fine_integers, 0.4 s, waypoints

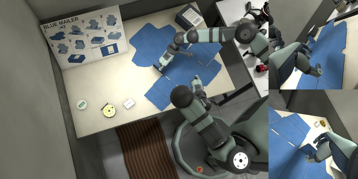R 567 18 97, -4 -2 -100, 4 100 -2, 18, tips 14 18 91, 14 60 91, 5 36 62, -8 34 56. L 380 -35 64, 25 -20 -95, -73 60 -32, 31, tips 13 -10 91, 13 -69 91, 5 -37 62, -8 -33 56. Base. Camera 328 475 1291, 21 -19 -96, -69 -72 -1
56655,1828,9660,-677,-31042,333,1819,1377,1767,9075,1382,6046,9133,530,3646,6228,-814,3396,5562,38019,-3471,6372,-12751,26800,-4384,3057,1290,-966,9075,1279,-6906,9108,530,-3661,6240,-849,-3348,5569,0,0,0

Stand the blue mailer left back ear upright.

58316,3285,5860,-641,-31112,307,1842,1378,1794,9028,1390,6050,9170,541,3650,6275,-839,3396,5620,38019,-3471,6372,-12786,26835,-4418,3194,1243,-1044,9045,1247,-6955,9109,531,-3662,6249,-776,-3349,5577,-8,2,1
